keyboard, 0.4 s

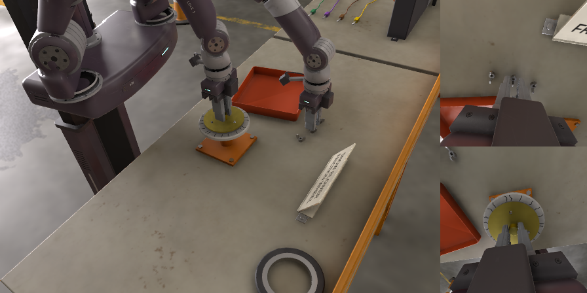R -49 631 787, 0 100 0, -57 0 -82, 20. L 203 715 818, 1 100 0, -61 0 -79, 18. Base. Camera 750, -6 69 72, 100 9 0

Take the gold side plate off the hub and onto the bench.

R> a1 r22 x20 L> a1 r22
